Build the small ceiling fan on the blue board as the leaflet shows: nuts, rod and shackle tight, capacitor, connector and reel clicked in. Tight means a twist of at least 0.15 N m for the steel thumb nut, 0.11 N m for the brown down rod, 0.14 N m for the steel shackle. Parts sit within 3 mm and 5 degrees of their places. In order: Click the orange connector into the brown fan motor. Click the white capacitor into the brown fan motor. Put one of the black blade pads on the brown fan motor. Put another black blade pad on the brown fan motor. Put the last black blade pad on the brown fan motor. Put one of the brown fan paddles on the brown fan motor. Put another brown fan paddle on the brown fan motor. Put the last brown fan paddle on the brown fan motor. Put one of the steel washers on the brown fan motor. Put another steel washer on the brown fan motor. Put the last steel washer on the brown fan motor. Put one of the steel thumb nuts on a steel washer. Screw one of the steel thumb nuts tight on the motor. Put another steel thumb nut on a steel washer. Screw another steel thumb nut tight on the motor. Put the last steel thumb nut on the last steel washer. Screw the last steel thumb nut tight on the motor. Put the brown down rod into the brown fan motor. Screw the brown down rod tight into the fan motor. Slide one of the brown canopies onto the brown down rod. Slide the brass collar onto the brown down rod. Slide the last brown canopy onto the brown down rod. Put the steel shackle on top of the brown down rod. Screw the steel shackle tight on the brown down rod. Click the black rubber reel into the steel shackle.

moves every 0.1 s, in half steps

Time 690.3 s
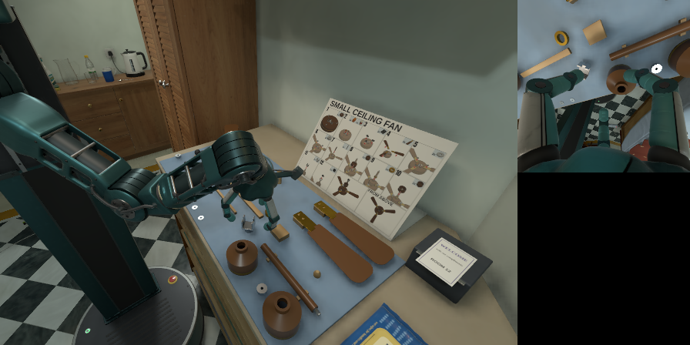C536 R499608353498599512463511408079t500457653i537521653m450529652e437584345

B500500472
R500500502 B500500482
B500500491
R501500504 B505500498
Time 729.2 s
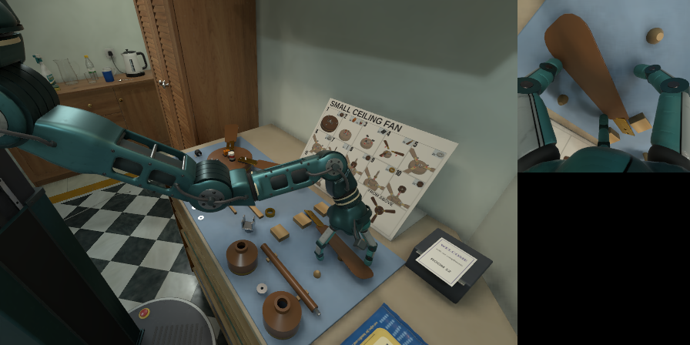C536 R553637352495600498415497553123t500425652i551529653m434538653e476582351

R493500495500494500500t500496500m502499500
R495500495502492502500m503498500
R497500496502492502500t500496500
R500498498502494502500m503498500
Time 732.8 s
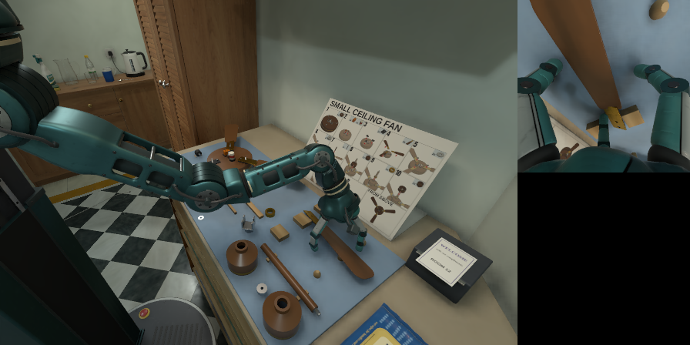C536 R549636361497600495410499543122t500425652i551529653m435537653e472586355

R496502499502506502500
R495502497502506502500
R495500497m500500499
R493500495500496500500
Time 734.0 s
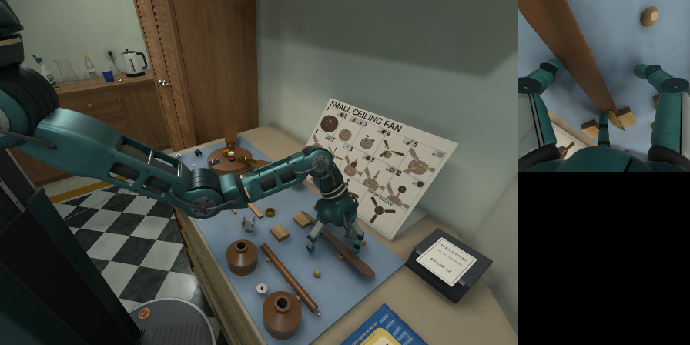C536 R547636359495600499409496541122t500425652i551529653m435537653e470588352

Rm502499500
Rm501499499
Rm499501498
Rm498501497
R500500500
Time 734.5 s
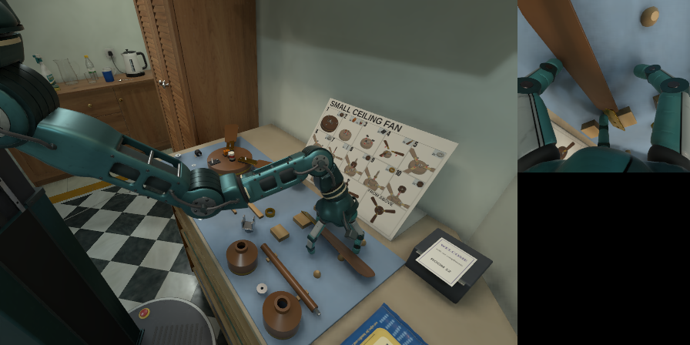C536 R547636359495600499409496541122t500425652i551529653m435538651e470588352

hold
Rm500500501
Rm503499503
Ri491495500
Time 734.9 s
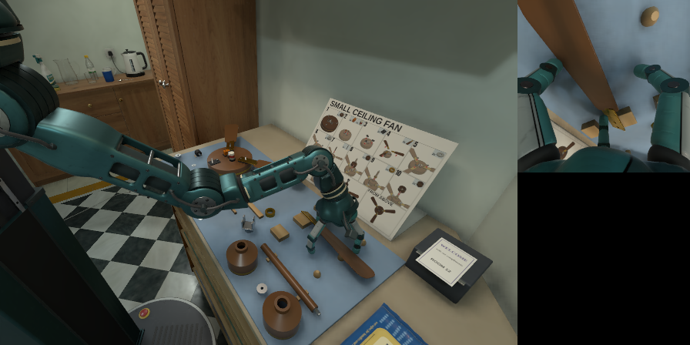C536 R547636359495600499409496541122t500425652i550529653m435538652e470588352

Rm504498504
hold
Rm503498502
Rm503499500
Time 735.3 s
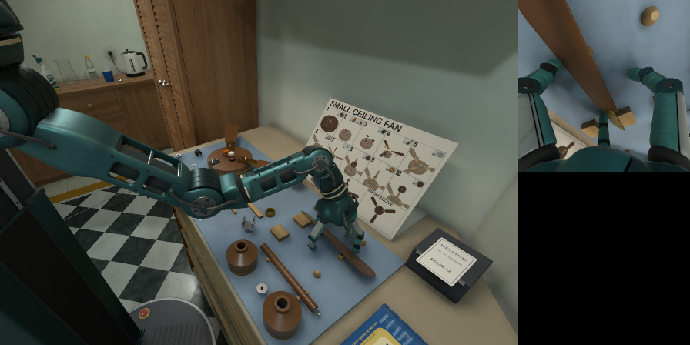C536 R547636359495600499409496541115t500425652i542524653m436537654e470588352

Rm499501498
Rm495503496
Rt500499500m495503496
Rm495503496
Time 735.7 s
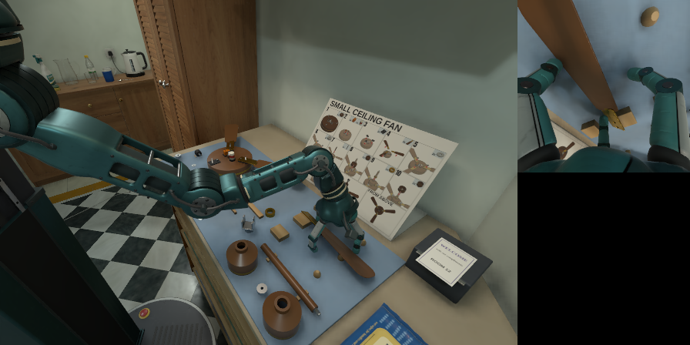C536 R547636359495600499409496541118t500425652i542524653m432539651e470588352

Rm499501498
Rt500496500m503498501
Rt500496500m507496504
Rt500496500m505497505
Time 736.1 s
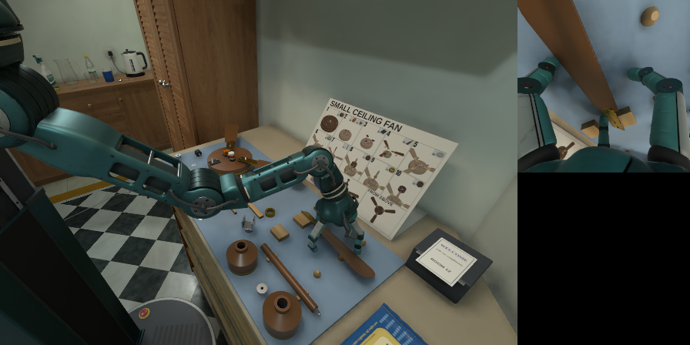C536 R547636359495600499409496541120t500421652i542524653m433539651e470588352

Rt500501500m505497504
R500498500t500504500m506497504
Rm506497502
R502492500t500503500m505497501
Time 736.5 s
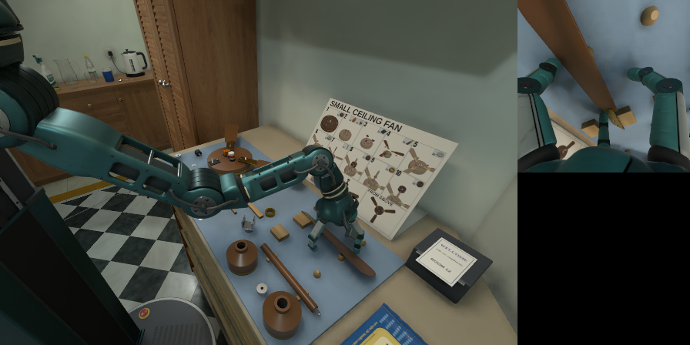C536 R547636359495600499409496541115t500424652i542524653m437536655e470588352

R502488500m499500498
R502480500m495503496
R502474500
R510474497498498498500t500499500
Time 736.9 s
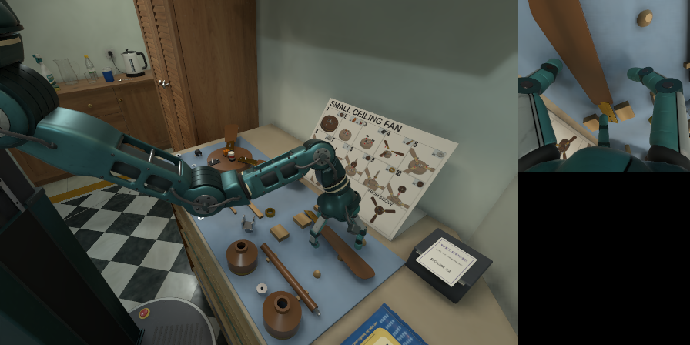C536 R548631359495600499409496541116t500425652i542524653m434538651e471587353

R519478489496496499500m499500500
R529486478492492499500m501499501
R540494468490488497500
R547500463489486495500
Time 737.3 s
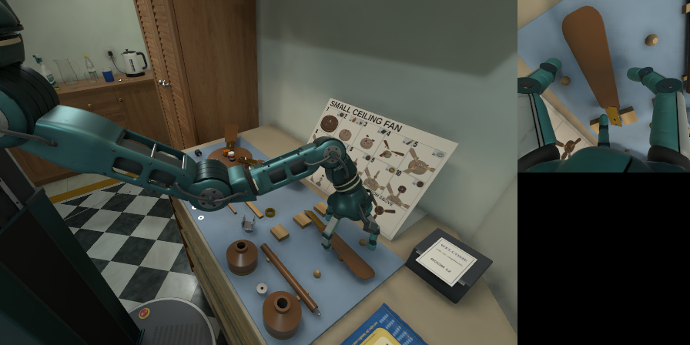C536 R555629354497600492406500535116t500424652i542524653m435538652e475582352

R549502463487486496500
R546502465489488495500
R538502470491490495500
R527504478493492497500
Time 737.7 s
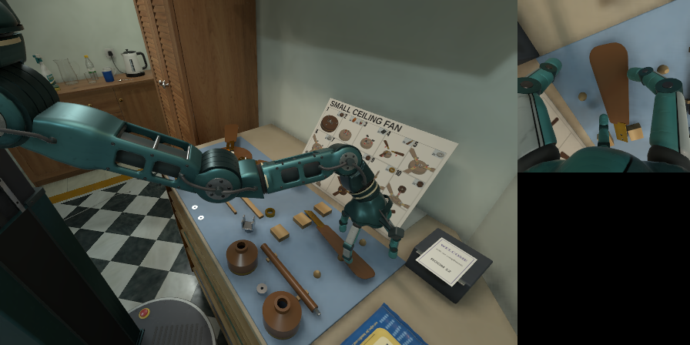C536 R564629346500599485404504527116t500424652i542524653m435537652e481575350

R516504488495496497500
R507504495
hold
hold
hold
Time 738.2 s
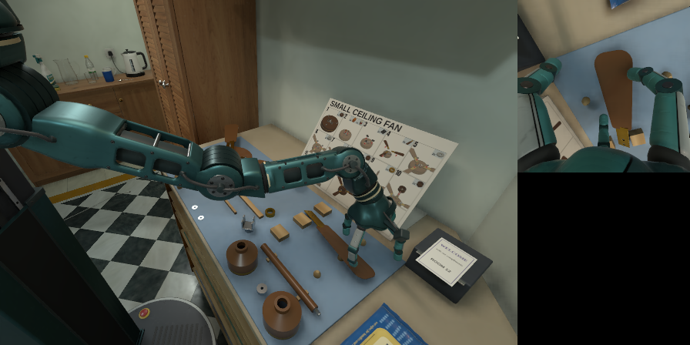C536 R565630345501599483404506526116t500424652i542524653m435537652e482573349

hold
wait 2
R500504500
R500510500502502502500
R502512500
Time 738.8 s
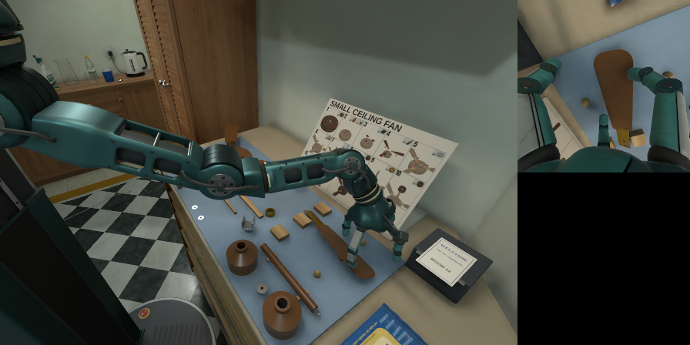C536 R565631345500599484404505527116t500424652i542524653m435537652e483572349

R502512500502502500500
R500512500
R500510500
R500506500i500500499
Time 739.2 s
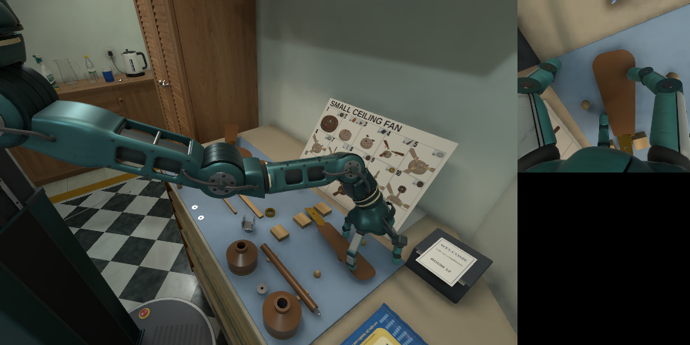C536 R565634345500599485404505527116t500424652i542524653m435538652e483571349

R500506500
Ri499500499
hold
Ri499500501
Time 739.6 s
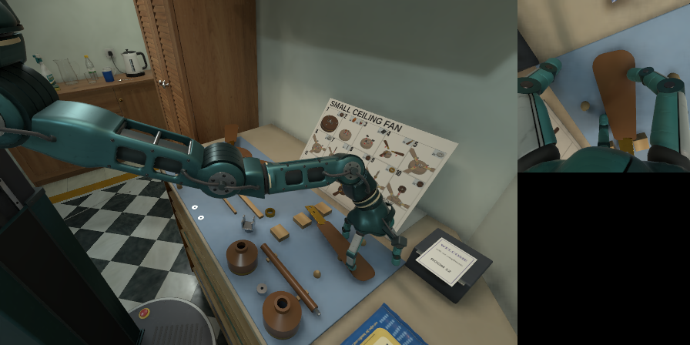C536 R565634345500599485404505527116t500424652i542524652m435538652e483571349

Ri499500502
hold
Ri500500502
Ri500500501
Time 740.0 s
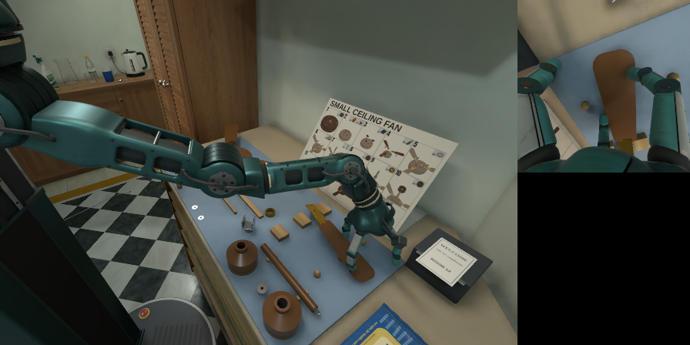C536 R565634345500599485404505527116t500424652i541524654m435538652e483571349

Ri501500500
Ri500500498
Ri502501497
R500500500500498502500
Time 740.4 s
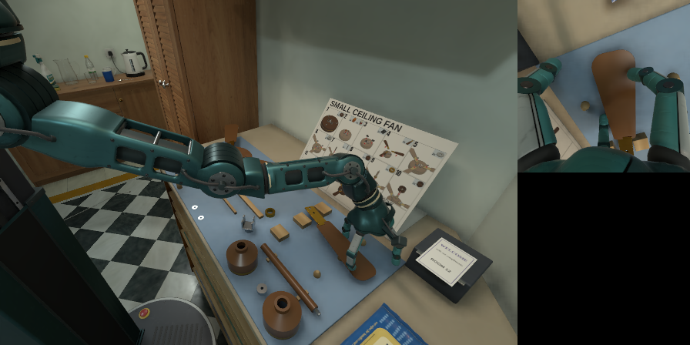C536 R565634345500599485404505527116t500424652i542524652m435538652e483571349

R498500502502496502500i502501498
R498500502502494500500
R498500500502494500500i500500501
R498500500500494502500i497498503
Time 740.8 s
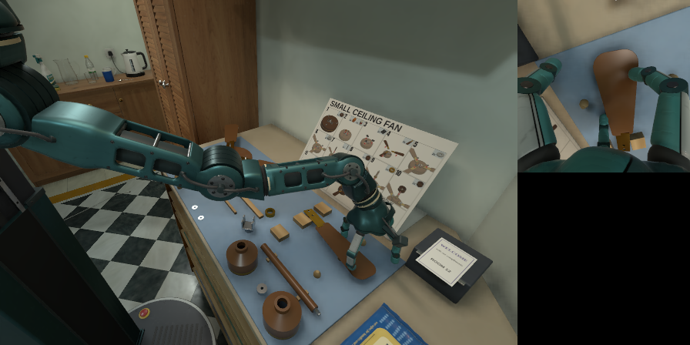C536 R565634346500599486403504524117t500424652i543525651m435537652e483572349

R496500501500492502500i496497503m500500501
R494500499502492502500i494497503
R492502497504492501500
R492502497502492500500
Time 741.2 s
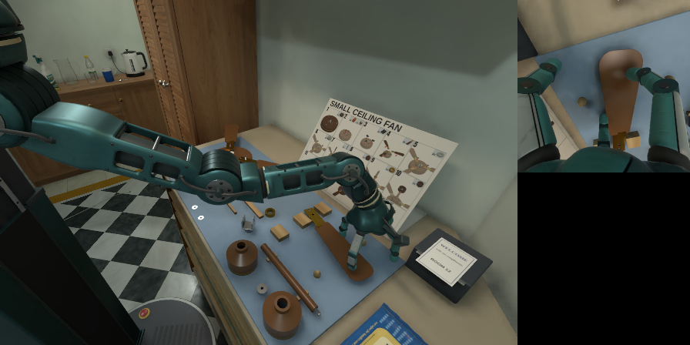C536 R564633346500599487402503519115t500424652i541523654m436537653e482574348

R490504497502492502500i497498499m499500499
R490504497502492502500i500500497m499501498
R490504497502492502500
R492502497502492500500i504502499m498501499
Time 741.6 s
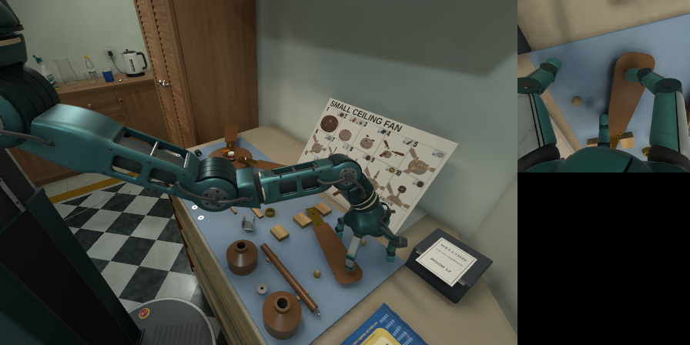C536 R562634345500599488401502514114t500424652i540523652m436537652e480578347

R496500499502494500500i505503500m497502500
Ri503502501
Ri501500500m497502501
Ri499499500
hold
R496500501m497501499
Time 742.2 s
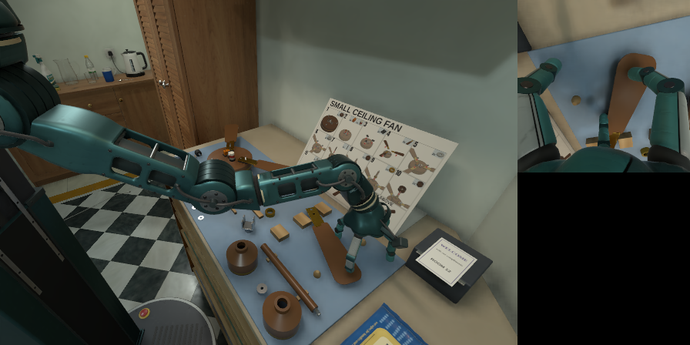C536 R562634345501599489401502513117t500424652i543525652m435538654e479579346

Rm498501497
Rm496503496
Rm495503495
hold
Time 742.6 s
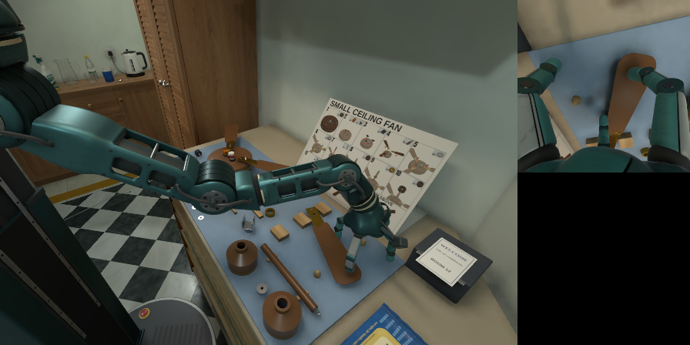C536 R562634345501599489401502513117t500424652i542525652m435538650e479579346

R498500500500500500500m496503498
R498500498502502500500m498501501
R500500498504504499500i499499500m505497504
R500502498504506497500i499499501m505497504
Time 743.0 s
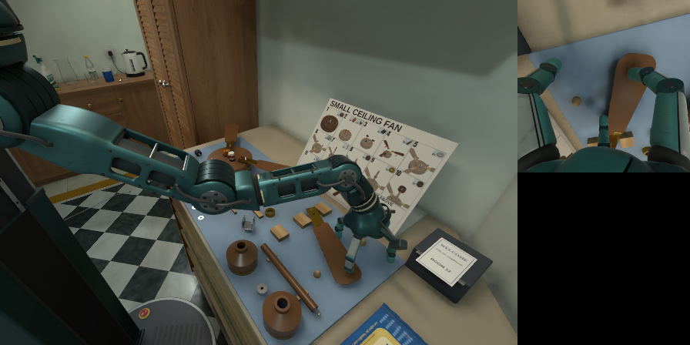C536 R562634345501600490401502516116t500424652i542524652m435537652e479579346

R502502498504506497500i498499501m506497504
R502504500504506497500t500501500m501499501
R502506500504506497500m498501499
R502506500503504495500
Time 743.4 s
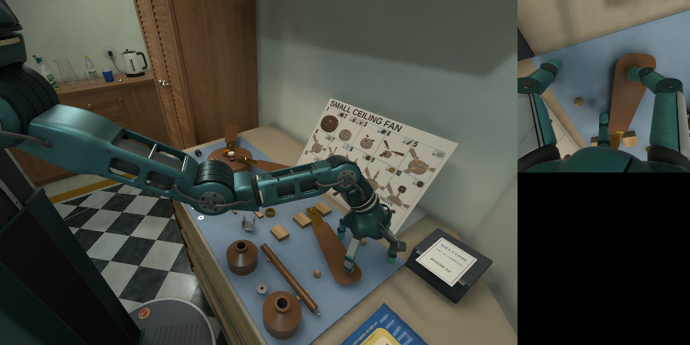C536 R563633344503600492402504520114t500425652i542524653m437536654e479579346

R502508500504502497500t500499500
Ri498499500
hold
Ri499499499
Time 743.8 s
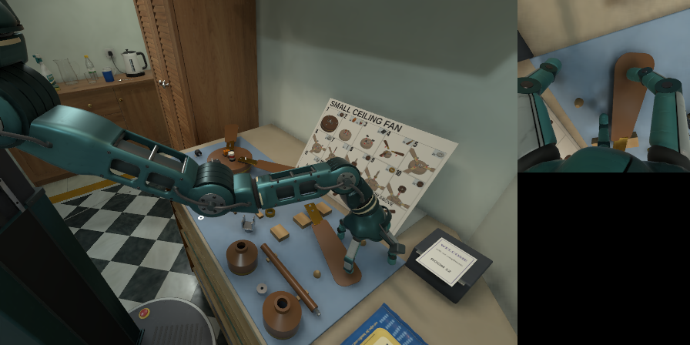C536 R563634344503600493402504520115t500424652i541524653m436537653e478580345

hold
Ri500500499
hold
Ri501501500
R500500500i501501501
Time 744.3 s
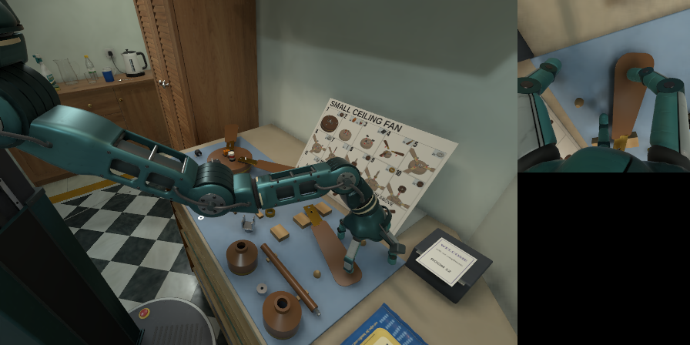C536 R563634345503600493402505520116t500424652i542524652m436537653e478580345

Ri501501502
hold
Ri500500502
Ri499499501
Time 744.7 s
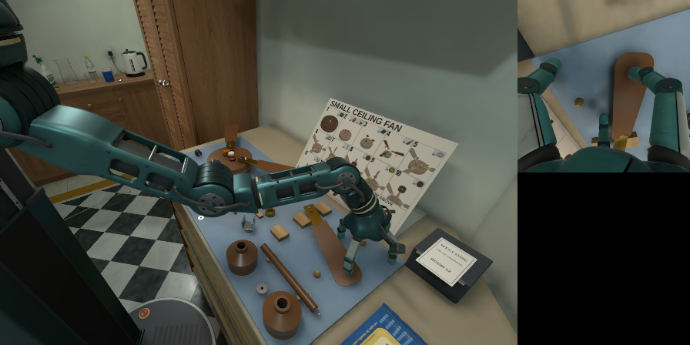C536 R563634345503600493402505520117t500424652i543525654m436537653e478580345

R502502502i498499499
R506502501i497498498
R508500503i498499498
R508500503i498499498
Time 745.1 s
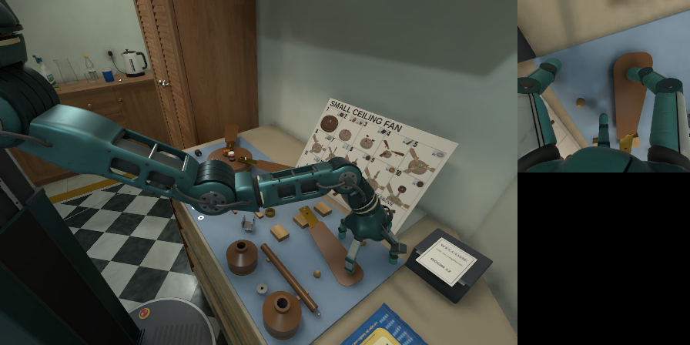C536 R564634345503600493402505520115t500424652i541524652m436537653e479579345

R507502503i499499498
R507500503i500500499
R507500503i501500501
R507500503i502501503
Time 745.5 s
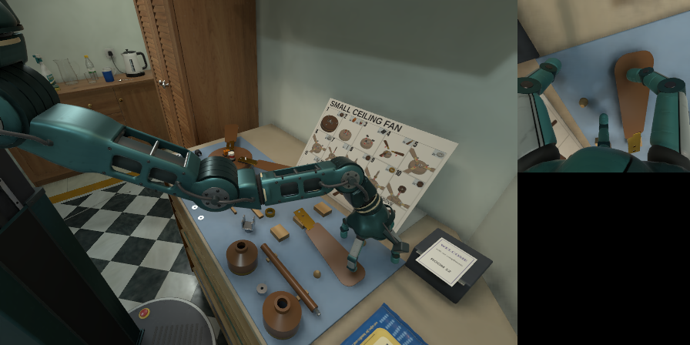C536 R565634345503600493402505520115t500424652i541524651m436537653e480576346

Ri500500503
R502502502i500500503
hold
Ri499499500
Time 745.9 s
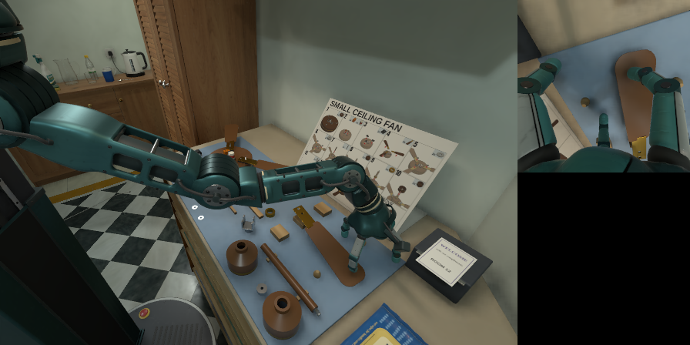C536 R566634346503600493402505520116t500424652i542524654m436537653e481575346

Ri498499498
Ri501500497
Ri502501497
Ri501501497
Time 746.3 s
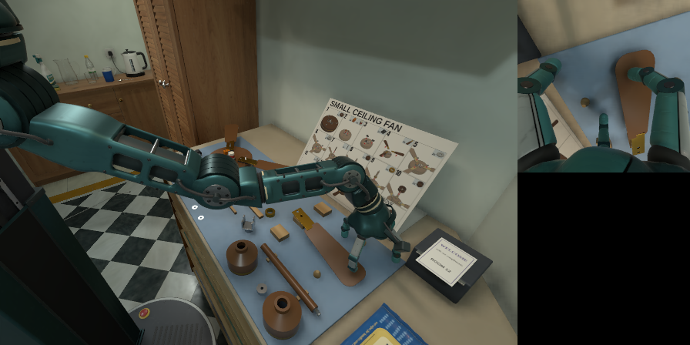C536 R566634346503600493402505520116t500424652i543525652m436537653e481575346

Ri500500499
Ri498499501
Ri496498503
R500498498i494497503
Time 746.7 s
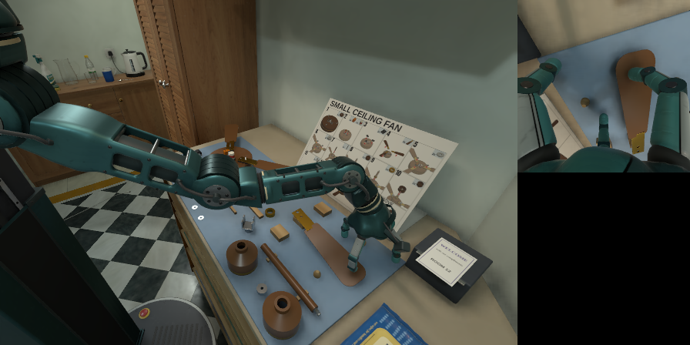C536 R566634346503600493402505520116t500424652i543525652m436537653e481576346

R500496500t500501500i494497503
R498494500502502500500i495497502
R494488503502504500500i497498501
R481486507504512499500i500500499
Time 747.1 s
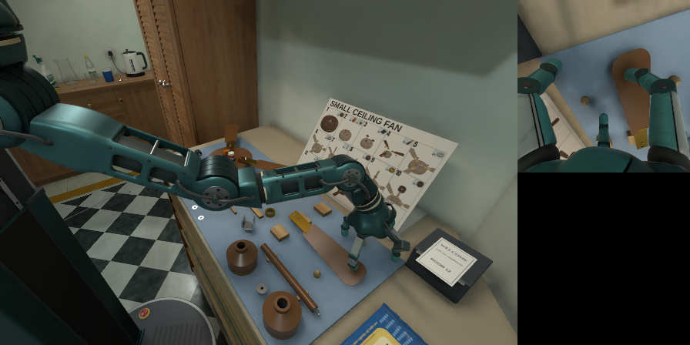C536 R565633346503600494403505522112t500425652i538522655m436537653e480577346

R461488512506522501500i503502498
R448494515508528501500t500499500i504502498
R442498518510530501500
R448506515510528501500
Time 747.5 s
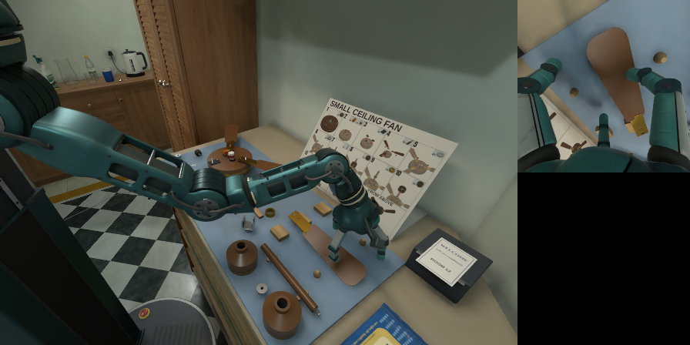C536 R555631349503600499408503540115t500424652i541523653m436537653e473586347

R461518512506520501500
R479526509502510502500
R493526507
R503518504
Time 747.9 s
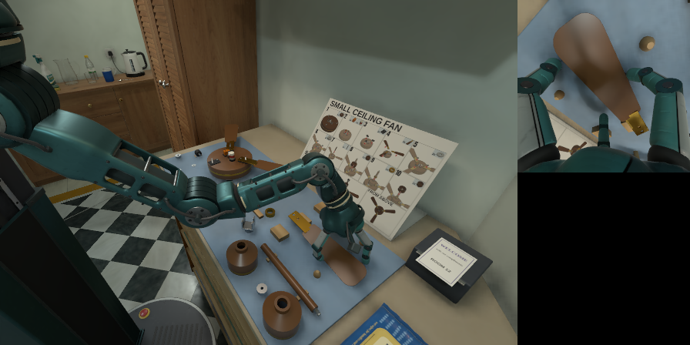C536 R550635351503600502413501549115t500424652i541524652m436537653e469591348

R507508503
R507500505
R507498505
R509500505
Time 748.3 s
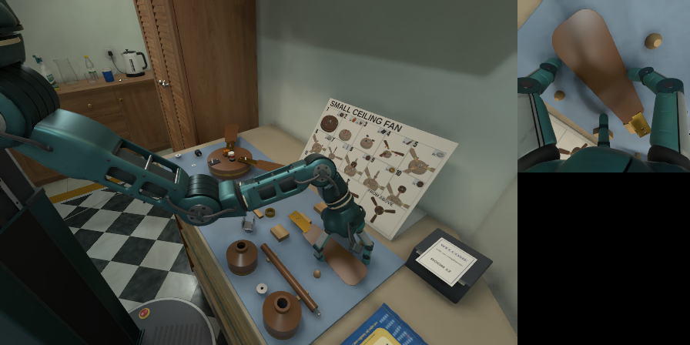C536 R551636352502600502412501548116t500424652i542524652m436537653e470590348

R509500505
R509500505i499499501
R509500505i498499501
R507500505i496498501
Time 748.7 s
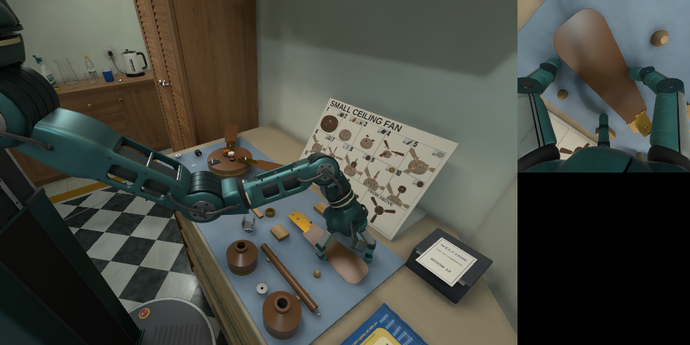C536 R552636353502600502413501548117t500424652i544525653m436537653e472588349

R505502505i494496500
R505502503i494496499
Rt500501500i494496498
Ri495497498
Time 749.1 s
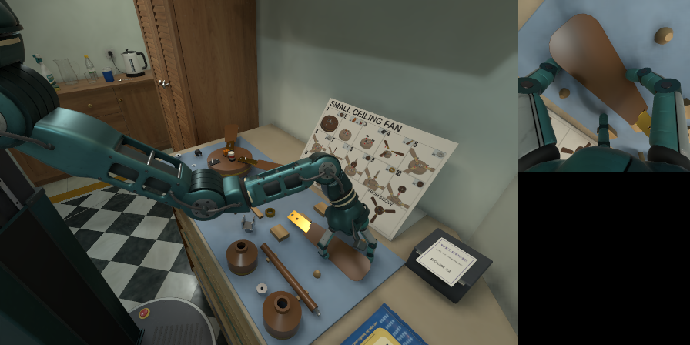C536 R553636354502600502412501548114t500424652i539523652m436537653e472587349

Ri498499498
Ri502501499
Rt500499500i506503500
Ri508505502
